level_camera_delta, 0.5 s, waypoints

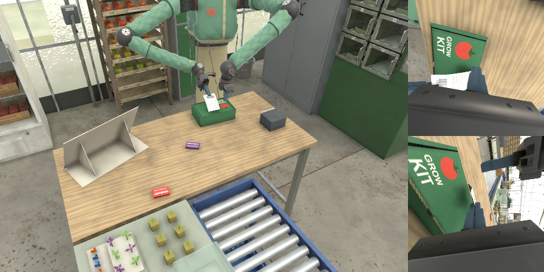R 30 981 1622, 34 41 -85, 15 -91 -38, 0. L 131 975 1560, -1 100 3, 37 3 -93, 0. Base. Camera 1135, 0 63 78, 100 0 0

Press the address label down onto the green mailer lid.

R494542512483500493500 L443543495500500500500 B500500501
